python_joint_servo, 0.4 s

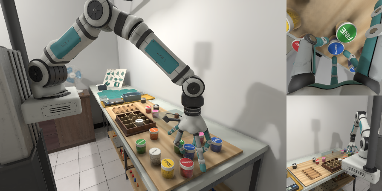R joints 43 50 85 2 44 -32, 520 -415 918, 4 0 -100, 98 -21 4, 57, tips 0 -37 147, 113 -37 129, 21 30 147, -21 30 147, -112 -37 130. Torso joints 760. Base. Camera 138 -745 1264, 45 85 -25, 88 -48 -4
arm.servo_j([0.744, 0.866, 1.482, 0.033, 0.762, -0.553])
arm.gripper.move(0.057)
arm.move_thumb(0.000, -0.037, 0.147)
arm.move_index(0.113, -0.037, 0.129)
arm.move_middle(0.021, 0.030, 0.147)
arm.move_ring(-0.021, 0.030, 0.147)
arm.move_little(-0.112, -0.037, 0.130)
torso.move(0.760)
base.move(0.000, 0.000, 0.000)

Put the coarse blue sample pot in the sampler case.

arm.servo_j([0.744, 0.868, 1.480, 0.032, 0.761, -0.553])
arm.gripper.move(0.049)
arm.move_thumb(0.000, -0.031, 0.147)
arm.move_middle(0.017, 0.025, 0.148)
